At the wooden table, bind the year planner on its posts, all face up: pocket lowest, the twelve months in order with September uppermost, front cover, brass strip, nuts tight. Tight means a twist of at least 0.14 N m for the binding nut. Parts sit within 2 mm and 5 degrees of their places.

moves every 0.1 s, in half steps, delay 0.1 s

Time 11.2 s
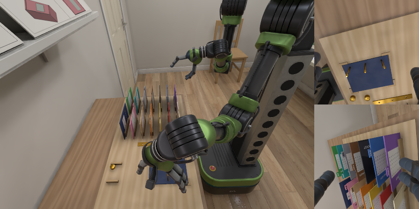C538 R524601461437576513576565489095t500443646i512555646m488555646e605622511 L492617314501600501406500535126t500575645i512426647m488426647e564603358

hold
hold
hold
hold
hold
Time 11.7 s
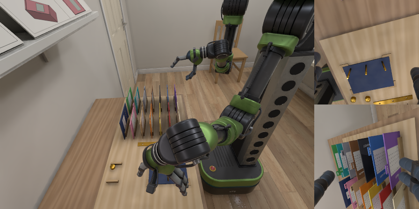C538 R524600460437576513576565490095t500443646i512555646m488555646e605622511 L493618313500600502406500534126t500575645i512426647m488426647e564603358

hold
hold
hold
hold
hold
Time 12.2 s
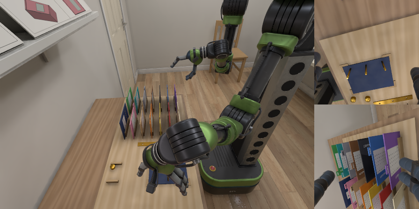C538 R524600459437576514576565490095t500443646i512555646m488555646e605622511 L493618312500600502406500534126t500575645i512426647m488426647e564603358

R497502501499500497500t500507500i500492500m500492500
R494506499498498492500t500511500i500488500m500488500
R486510497496498486500t500511500i500488500m500488500
R481514497496498482500t500511500i500488500m500488500
R475518496494498477500t500511500i500488500m500488500
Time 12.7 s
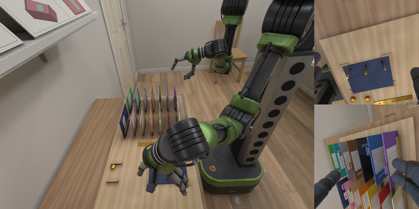C538 R523602459441580512579561489072t500454646i512544646m488544646e605622509 L493618312500600502406500534126t500575645i512426647m488426647e564603358

R470522493493496471500t500512500i500488500m500488500
R464526495488494467500t500512500i500488500m500488500
R460526495486494463500t500512500i500488500m500488500
R455526499480492460500t500513500i500488500m500488500
R452524502479490459500t500513500i500488500m500488500
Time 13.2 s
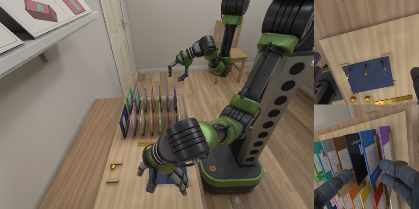C538 R516608457460592504591540489037t500472646i512526647m488526647e598621501 L493618312500600502406500534126t500575645i512426647m488426647e564603358

R452524506475490462500t500503499i500498500m500498500
R451524510472490463500t500510497i500492498m500492498
R451524515469488465500t500503500i500497500m500497500
R451522519467486469500t500510497i500493498m500493498
R450520526463486471500t500500501i500499501m500499501
